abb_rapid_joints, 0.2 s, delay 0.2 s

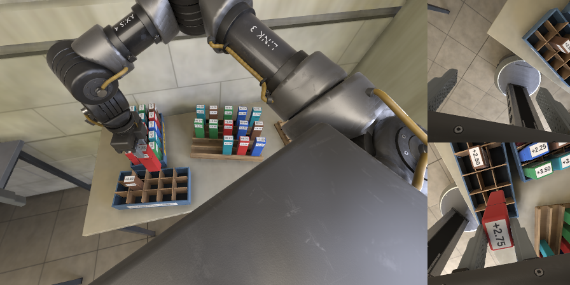R joints 107 -2 -110 99 -68 14 132, 463 1 1157, 0 -1 -100, 85 -52 0, 31. L joints 127 48 -122 126 -73 17 164, 430 330 1237, 0 0 -100, 0 -100 0, 110. Torso joints 937. Base. Head -35 57. Camera 107 -39 1619, 44 -31 -84, -57 -82 0
T_ROB_R: MoveAbsJ [106.8,-1.6,-109.8,99.1,-67.9,13.7,131.7], vmax, fine, tool0;
T_ROB_R: g_MoveTo 31.3;
T_ROB_L: MoveAbsJ [127.0,47.8,-122.0,126.0,-73.3,17.5,163.8], vmax, fine, tool0;
T_ROB_L: g_MoveTo 110.0;
Set_torso [936.8];
Set_base [0.0,0.0,0.0];
Set_head [-34.7,57.3];

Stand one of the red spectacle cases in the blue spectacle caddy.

T_ROB_R: MoveAbsJ [105.1,-8.8,-109.8,91.5,-67.6,14.1,131.2], vmax, fine, tool0;
T_ROB_R: g_MoveTo 24.7;
T_ROB_L: MoveAbsJ [127.0,47.7,-121.9,126.0,-73.3,17.6,164.0], vmax, fine, tool0;
Set_base [-0.1,0.0,0.0];
